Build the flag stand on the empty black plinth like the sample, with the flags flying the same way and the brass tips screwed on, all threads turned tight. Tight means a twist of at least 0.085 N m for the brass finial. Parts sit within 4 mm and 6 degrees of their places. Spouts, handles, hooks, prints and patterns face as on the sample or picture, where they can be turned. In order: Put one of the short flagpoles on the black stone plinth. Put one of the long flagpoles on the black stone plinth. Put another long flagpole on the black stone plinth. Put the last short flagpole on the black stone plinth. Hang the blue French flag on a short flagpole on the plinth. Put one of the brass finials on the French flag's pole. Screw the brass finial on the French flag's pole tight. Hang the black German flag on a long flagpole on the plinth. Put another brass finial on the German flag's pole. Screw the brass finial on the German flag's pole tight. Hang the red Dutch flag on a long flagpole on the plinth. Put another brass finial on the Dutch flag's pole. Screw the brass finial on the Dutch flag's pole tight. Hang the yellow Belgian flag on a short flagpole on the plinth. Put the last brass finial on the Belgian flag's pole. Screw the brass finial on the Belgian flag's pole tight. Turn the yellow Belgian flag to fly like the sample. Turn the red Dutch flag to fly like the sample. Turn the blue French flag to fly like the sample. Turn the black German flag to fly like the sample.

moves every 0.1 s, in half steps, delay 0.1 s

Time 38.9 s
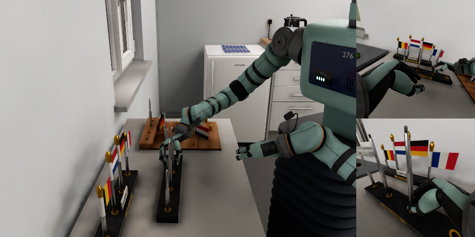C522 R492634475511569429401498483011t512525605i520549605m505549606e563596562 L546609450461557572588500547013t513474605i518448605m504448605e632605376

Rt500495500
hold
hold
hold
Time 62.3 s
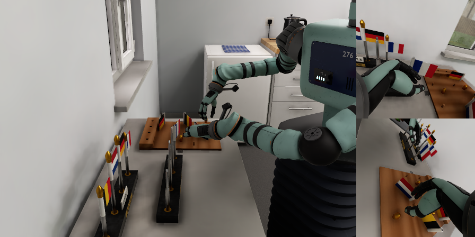C522 R532628564500600498424499435030t513518605i520561606m505561606e620574589 L512617502484553583598500519013t513474605i518448605m504448605e581582408

R512516511502498499500
hold
hold
R500510500503500500500
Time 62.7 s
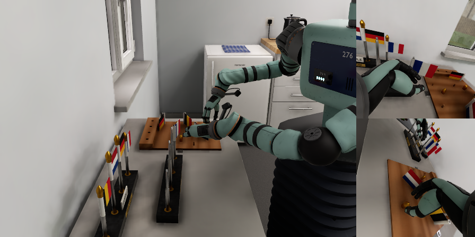C522 R535634567500600499425499434030t513518605i520561606m505561606e622576588 L512617502484553583598500519013t513474605i518448605m504448605e581582408

R500524503t500503500i500496500m500496500
R500528503t500506500i500494500m500494500
R500524500i500494500m500494500
R502512499t500505500i500494500m500494500
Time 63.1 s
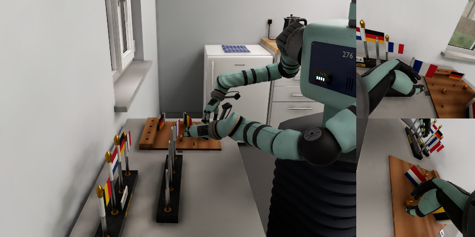C522 R534638568500600500425500434025t513520605i520558606m505558606e621579587 L512617502484553583598500519013t513474605i518448605m504448605e581582408

R503502497501498502500t500504500i500494500m500494500
Rt500505500i500494500m500494500
R502496499t500505500i500493500m500494500
Rt500501499i500496499m500498499
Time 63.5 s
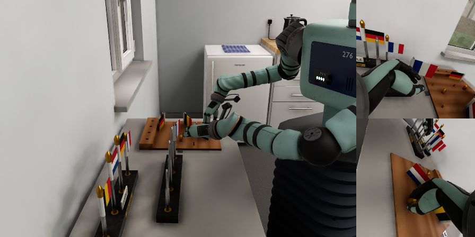C522 R534640568500600501425500434012t513526605i520551606m505551606e621580586 L512617502484553583598500519013t513474605i518448605m504448605e581582408

Rt500506498m500497498
Rt501512496i499496498m499495497
Rt502516495i498494498m499494497
hold
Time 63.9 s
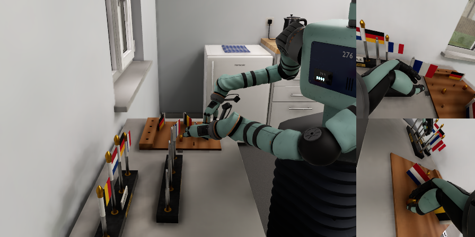C522 R534640568500600501425500434010t513526604i520549606m505549605e621580586 L512617502484553583598500519013t513474605i518448605m504448605e581582408

Rt501514496i498493497m500493497
R503492500i499492497
R503476500
R502460496500498500500
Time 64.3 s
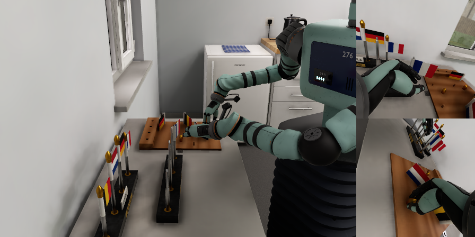C522 R534640568500600501425500434009t513527604i520549605m505549605e621580586 L512617502484553583598500519013t513474605i518448605m504448605e581582408

R498450488500488500500
R493446480500474500500
R487444469500460500500e455474524
R483444462500450500500e442472525
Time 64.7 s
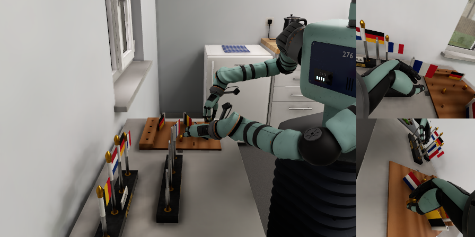C522 R533630565500600501432500426009t513527604i521549605m505549605e618573590 L512617502484553583598500519013t513474605i518448605m504448605e581582408

R481446453500446500500e431470524
R481446446499444498500e423470520
R480446439499444498500e415472514
R478446430500446500500
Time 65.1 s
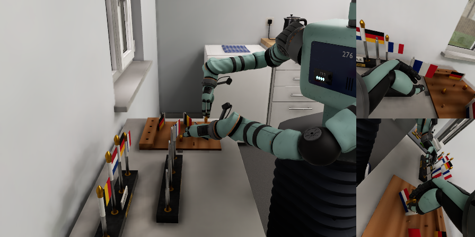C522 R529619555500600501467501406009t513527604i521549605m505549605e604567596 L512617502484553583598500519013t513474605i518448605m504448605e581582408

R476446421500446500500
R472450414499448498500
R468454409499452498500
R464458407498456501500
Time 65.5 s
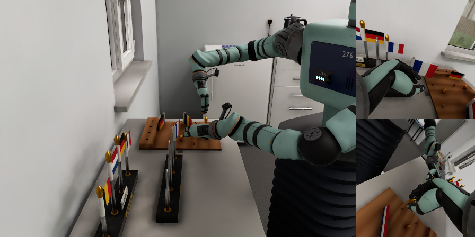C522 R523608538500600501508501400009t513527604i521549605m505549605e581560595 L512617502484553583598500519013t513474605i518448605m504448605e581582408

R461464407498462501500e392500452
R457470408500468500500e393514438
R448476410498474501500e400524427
R440482412497480500500e409528420
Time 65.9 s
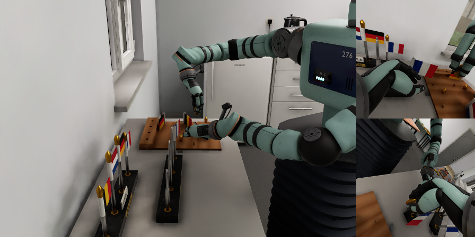C522 R514601518500600502537502407009t513527604i521549605m505549605e557558585 L512617502484553583598500519013t513474605i518448605m504448605e581582408

R434492425498486501500e418526415
R433500439498492501500e435524419
R447506458498496501500
R468510477
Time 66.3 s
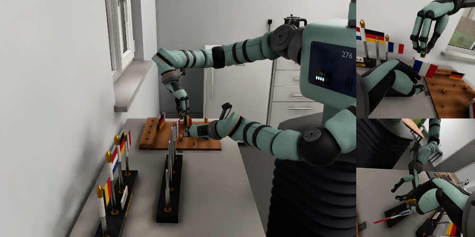C522 R501599504500600501548501412009t513527604i521549605m505549605e540563568 L512617502484553583598500519013t513474605i518448605m504448605e581582408

R487508490
hold
hold
hold
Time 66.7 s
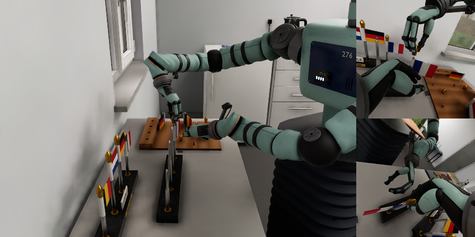C522 R494601500500600501549501413009t513527604i521549605m505549605e537565563 L512617502484553583598500519013t513474605i518448605m504448605e581582408

hold
hold
R503502500t501517494i498491497
R503508500m500492497
R503508500
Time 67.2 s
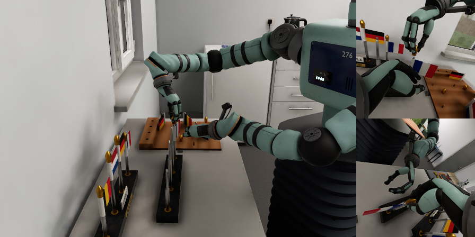C522 R494602500500600501549501413009t513527604i521549605m505549605e537565563 L512617502484553583598500519013t513474605i518448605m504448605e581582408

R504506499i497491496m499492496
R504506499t502517494
R504506502500504500500t502513495i498493497m499494497
R503502500500526500500t501505499i500498500m500498500
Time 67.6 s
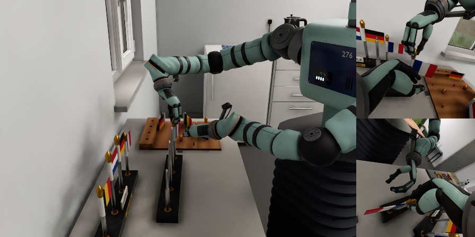C522 R494604500500600500549500413009t513527604i520549605m505549605e537566563 L512617502484553583598500519013t513474605i518448605m504448605e581582408

R502502499500554500500t500501500i501500501m501500501
R502502499500576500500t500504499i500499499m500499499
R502502499500590500500t501509498i499496498m500496498
R502502499500596503500t502511497e543498545
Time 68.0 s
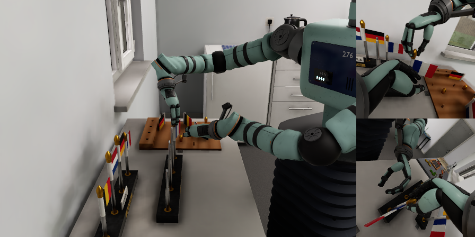C522 R494605499500600501514501401011t512526605i520549606m505549606e543567569 L512617502484553583598500519013t513474605i518448605m504448605e581582408

R503500497500598503500t502512497i499495499m500495498
R503500497498598501500t502515495i499494498m499493497e523494525
R503500497498596501500
R502500499498596501500t502513496e501518492
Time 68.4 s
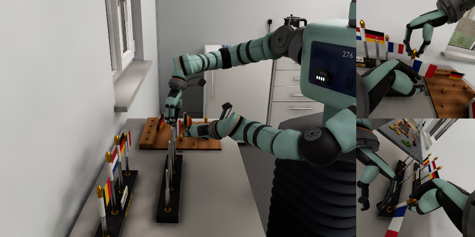C522 R494605499500600501444501417009t512527604i520549605m505549605e550565577 L512617502484553583598500519013t513474605i518448605m504448605e581582408

R502500499498598501500
R503500497498598501500
R503500497500598500500
R502500499501598502500
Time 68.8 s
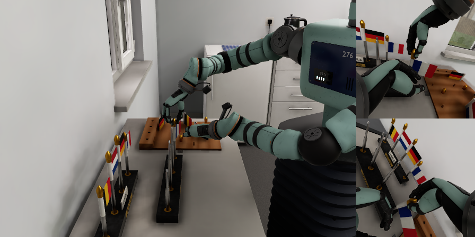C522 R495605499500600500403500475009t512528604i520549605m504549605e547569573 L512617502484553583598500519013t513474605i518448605m504448605e581582408

R502500499501594502500t502510497i499495498m500495498
R502498499501574502500t501503499i500498499m500498499
R502498499501550502500t500499500i500501500m500501500
R503494500501524502500t500499500m500501500
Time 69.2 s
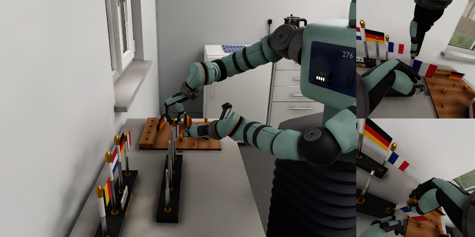C522 R494605499500600499409500540009t512527604i521549605m504549605e539574560 L512617502484553583598500519013t513474605i518448605m504448605e581582408

R504488502503502500500t500499500i500502500m500502500
R504486502501482502500t500498500i500503500m500502500
R506490500500462500500t500494500i500507500m500506500
R507494502500432497500t501494500i499507500m500507500
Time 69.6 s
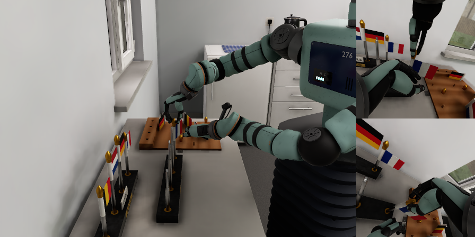C522 R494604500500600500412500547013t512525604i521551605m504551605e538573559 L512617502484553583598500519013t513474605i518448605m504448605e581582408

R504496502500406500500t501497500
R503496500498392501500m501503500
R502496499498390501500
R502496499498390501500
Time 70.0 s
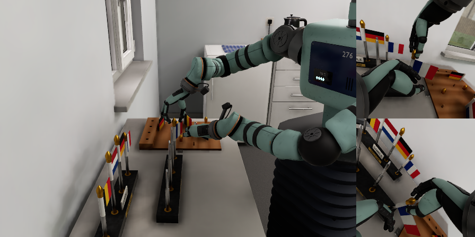C522 R495603500501600501402501481025t512520604i520558605m505558605e547571572 L512617502484553583598500519013t513474605i518448605m504448605e581582408

R500496500500390500500
R500494500499392498500e494486502
R499494498499392498500
R502496499497392500500
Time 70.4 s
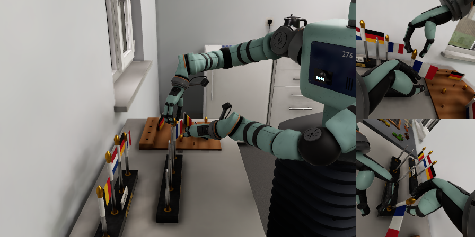C522 R495603500500600502448501415025t512520604i520558605m505559605e550565578 L512617502484553583598500519013t513474605i518448605m504448605e581582408

R502496499497392500500
R503496497500390500500e445508434
R503496497500390500500
R503496497502390499500
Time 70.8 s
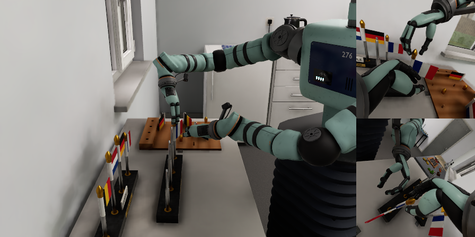C522 R495603500500600500528500404025t512520604i520558605m505559605e541566568 L512617502484553583598500519013t513474605i518448605m504448605e581582408

R503496497503394500500
R502494499501412502500
R500494500501436502500
R503496500503464500500
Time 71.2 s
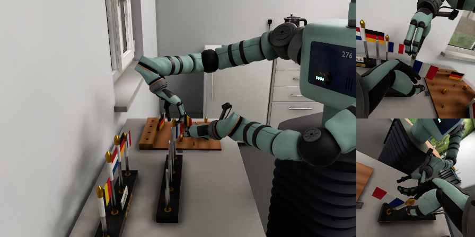C522 R494603500500600499587499450025t512520604i520558605m505559605e530562553 L512617502484553583598500519013t513474605i518448605m504448605e581582408

hold
hold
hold
R504498499500500503500t500503500i500498500m500497500
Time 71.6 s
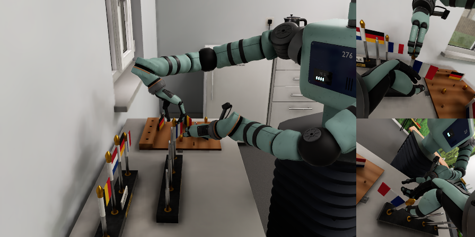C522 R494603500500600500594500465025t512520604i520558605m505559605e528560550 L512617502484553583598500519013t513474605i518448605m504448605e581582408

R504500499500502503500t500505500i500492500m500495500
R504498499t500505500i500496500m500495500
Rt500504500i500495500m500495500
R503496500500502500500t500504500i500496500m500495500
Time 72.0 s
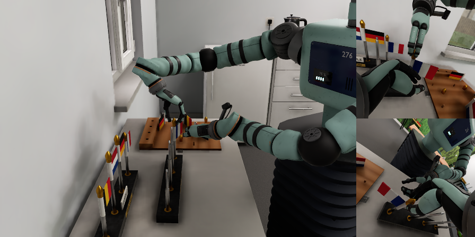C522 R495603500499600500593501464017t513524604i520553605m505554605e528561550 L512617502484553583598500519013t513474605i518448605m504448605e581582408

R503498500500504500500t500504500
R504500499500508500500t500505498i500498499m500498499
R503500497500516500500t501512496i499496498m500496497
R502500499501534502500t502517493i499493497m499493496
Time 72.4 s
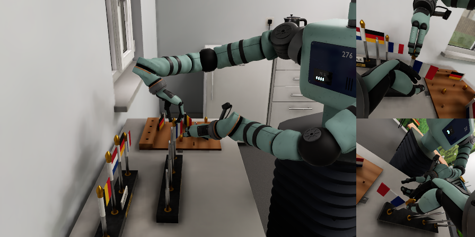C522 R495604500499600500592500461011t512527605i520551605m506551605e529561551 L512617502484553583598500519013t513474605i518448605m504448605e581582408

R502500499501556502500t502515495
R502500499500580500500i498492498
R502500496498598501500
R502500499498606501500
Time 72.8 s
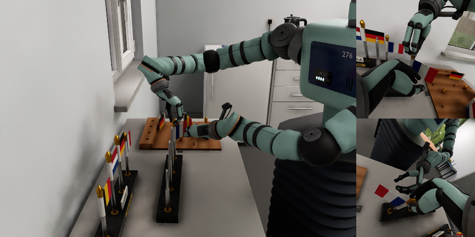C522 R495604499499600501569501427009t512529604i520550605m505550604e533564558 L512617502484553583598500519013t513474605i518448605m504448605e581582408

R503500500498606501500
R502502499498606501500
R502502499498606501500
R503502500498606501500e535488539
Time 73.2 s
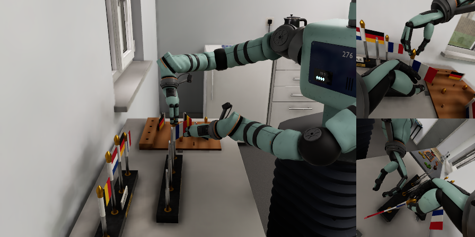C522 R494604499499600501495501400009t512529604i519550605m505550604e545565573 L512617502484553583598500519013t513474605i518448605m504448605e581582408

R503502500498606501500
R503502497498606501500e507510502
R503502497498608501500
R502502499498608501500
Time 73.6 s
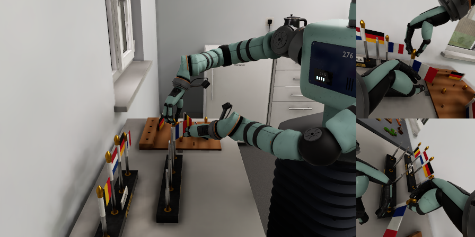C522 R495604499500600501424501435009t512529604i519550605m505550604e549563578 L512617502484553583598500519013t513474605i518448605m504448605e581582408

R502502499500608503500
R502502499501608502500
R502502499501602502500t503511497i499494498m500495499
R502500499501578502500t501504499i500498499m500498499
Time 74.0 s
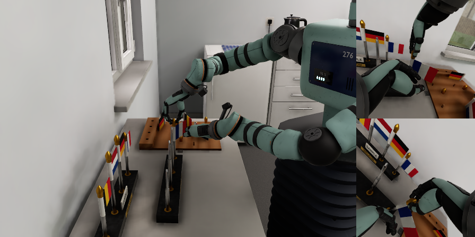C522 R495604499500600499401500511009t512529604i519550605m505550604e542570567 L512617502484553583598500519013t513474605i518448605m504448605e581582408

R503500497503550500500t500499500i500501500m500501500
R503498500503524500500t500499500
R504494502503502500500t500498500i500502500m500502500
R504492502501482502500t500498500i500503500m500502500e513514510
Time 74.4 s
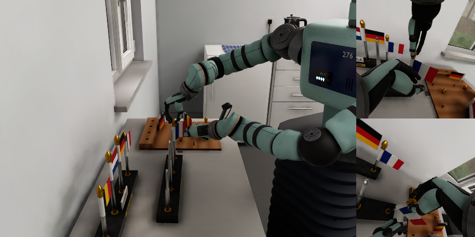C522 R494604499499600500413499550012t511527604i520551605m505552604e537571559 L512617502484553583598500519013t513474605i518448605m504448605e581582408

R507494502500462500500t501495500i500507500m500506500
R507496502502432499500t501495500
R503496500502406499500
R503496500500392500500
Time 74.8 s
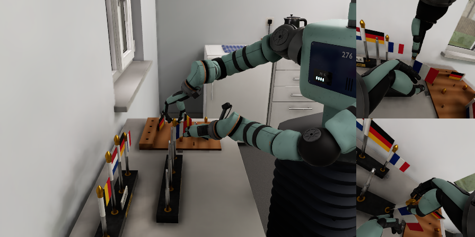C522 R495604500500600500402500522022t512522604i520557605m505557604e542572565 L512617502484553583598500519013t513474605i518448605m504448605e581582408

R503496500498390501500
R502496499500390500500
R502496499500390500500
R500496500499392498500e497488503
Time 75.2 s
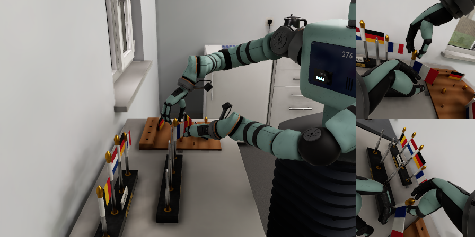C522 R495604500500600502418501443025t512521604i520558605m505558605e550565578 L512617502484553583598500519013t513474605i518448605m504448605e581582408

R500496500499392498500
R500496497499392498500
R500496497500392500500
R503496497500390500500
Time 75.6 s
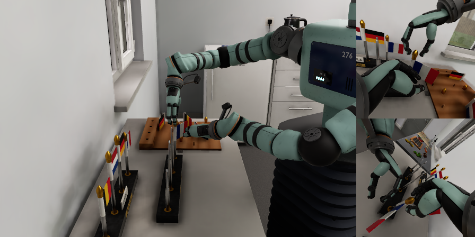C522 R495604500500600501486501401025t512521604i520558605m505558605e546564575 L512617502484553583598500519013t513474605i518448605m504448605e581582408

R503494497500390500500
R503494497502390499500
R503496497503394500500
R502496499501412502500
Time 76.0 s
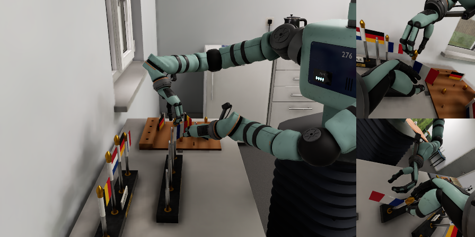C522 R495603500500600500564500424025t512521604i520558605m505558605e534563560 L512617502484553583598500519013t513474605i518448605m504448605e581583408

R503496500503434500500
R503496500503464500500
hold
hold
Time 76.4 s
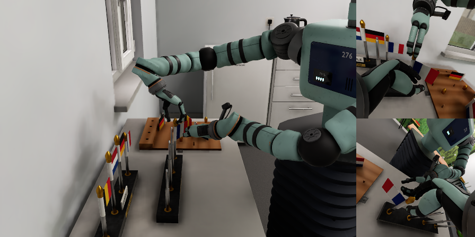C522 R494603500500600500593500464025t512521604i520558605m505558605e528560551 L512617502484553583598500519013t513474605i518448605m504448605e581583408

hold
hold
R508498501t501504500i500495500m501496500
R513498500i500491500m501491500
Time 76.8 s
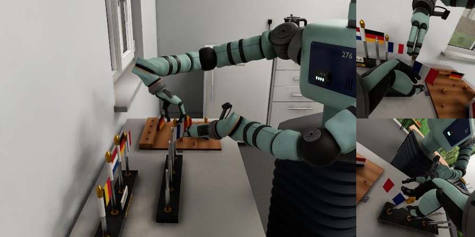C522 R494603500500600500593500464025t512521604i520558605m505558605e528560550 L512617502484553583598500519013t513474605i518448605m504448605e581583408

R510496499i500496500m500496500
R507496499500502500500t500503501i500495500m500496501
Rm500497500
R502498499500502500500t500503500m500497500
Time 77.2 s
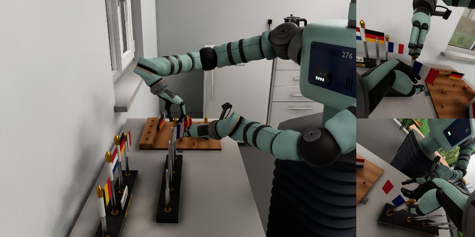C522 R496603500499600500593501464015t513525604i520552605m505552605e528560552 L512617502484553583598500519013t513474605i518448605m504448605e581583408

R502500499500508500500t500503499m500499499
R503500500500516500500t501510497i499496499m500497499
R502500499500534500500t501516494i499493497m499493497e514518514
R500500497501556502500t502517494i499492497m499492497
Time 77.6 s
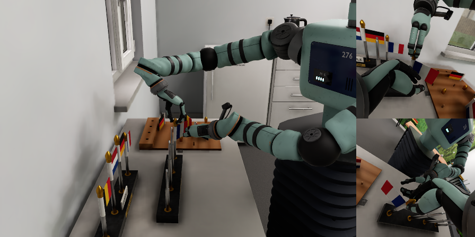C522 R496604500500600500591500458011t513526604i520550605m505550605e529561553 L512617502484553583598500519013t513474605i518448605m504448605e581583408

R500500497501580502500i499491497m499491497
R500500497498598501500m500491496
R499500498498606501500i498492497
R500502500498608501500
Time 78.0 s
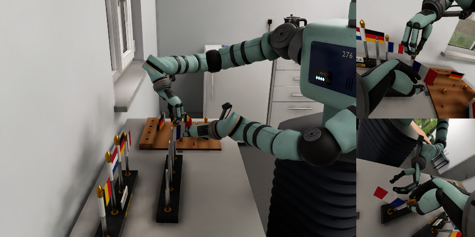C522 R495604499499600501553501415008t512528604i520548605m505549605e537565563 L512617502484553583598500519013t513474605i518448605m504448605e581582408

R502502499498608501500e554502559
R502500499498606501500m500493497
R503500500498606501500e534488537
R504502499498606501500
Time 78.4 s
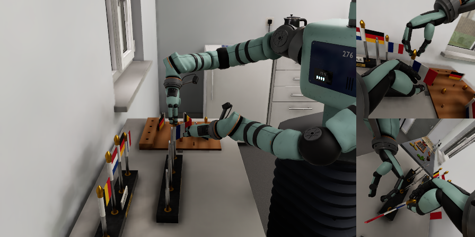C522 R495604499500600501475501403009t512527604i520548605m505549605e547564576 L512617502484553583598500519013t513474605i518448605m504448605e581582408

R503502497498606501500
R503500497498606501500e492526481
R502502499500608503500
R500502500501608502500
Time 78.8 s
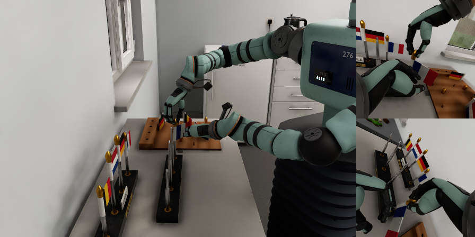C522 R495604499501600500413501451009t512527604i520548605m506549605e549564577 L512617502484553583598500519013t513474605i518448605m504448605e581582408

R502502499501608502500
R503502497501604502500t503513496i499495498m499495498
R502500499501580502500t501504499i500498499m500498499
R502498499503550503500t500499500i500501500m500501500
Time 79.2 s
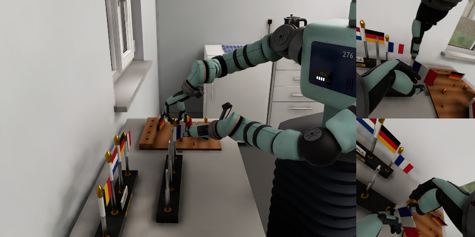C522 R495604500500600500404500530009t512527604i520548605m506549605e540572563 L512617502484553583598500519013t513474605i518448605m504448605e581582408

R503496500501524502500t500499500i500501500
R506494500500502500500t500498500i500502500m500502500
R508494501502482499500t500498500i500503500m500502500
R510494502502462499500t500494500i500507500m500507500
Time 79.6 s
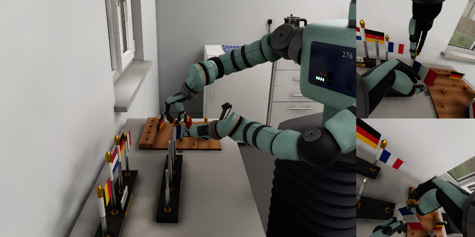C522 R495604500499600500413500549013t512525604i520550605m506551605e537571559 L512617502484553583598500519013t513474605i518448605m504448605e581582408

R507496502500432500500t501495500i500507500m500507500
R506496500500404500500t501497500
R503496500500392500500
R502496499500390500500
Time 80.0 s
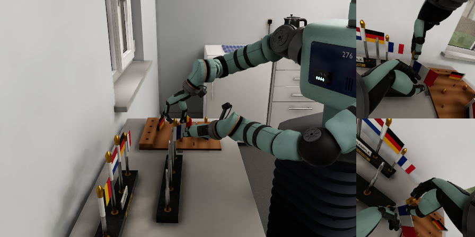C522 R496604500501600501400501502025t512520604i520557605m506558605e545571569 L512617502484553583598500519013t513474605i518448605m504448605e581582408

R500496500498390501500e530470542
R500494500498390501500
R500496500499392498500e498486504
R499496498499392498500
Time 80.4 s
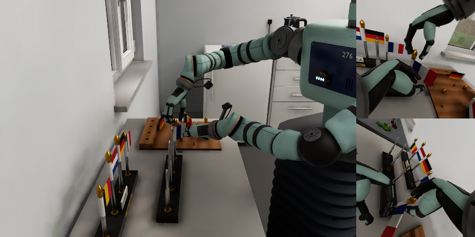C522 R496604500499600502432501427026t512520604i520558605m506559605e551564579 L512617502484553583598500519013t513474605i518448605m504448605e581583408

R500496497499390498500
R503494497500392500500e455516449
R503494497500390500500
R503496497500390500500
